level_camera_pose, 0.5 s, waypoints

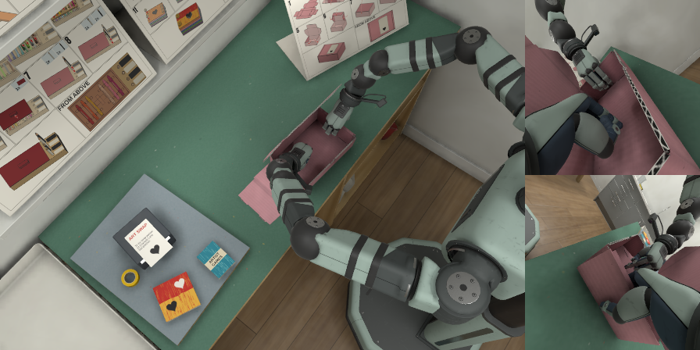R 168 1295 712, -11 99 9, -60 0 -80, 3, tips 13 31 103, 18 46 105, 4 45 104, -10 44 102. L 73 1302 609, 10 98 15, -50 18 -85, 0, tips 18 -37 68, 14 -40 105, 5 -37 62, -9 -34 56. Base. Camera 2119, -4 92 40, 100 4 0
R542824428489599509440500420003t500500500i500500500m500500500r500500500 L518825402510598515450518415000t500500500i500500500m500500500r500500500 B500500500

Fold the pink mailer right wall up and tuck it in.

R542824428489599509440500420000t501535479i499476487m500490494r501495498 L518830402510598515450518415000t500499500i500501500m500501501
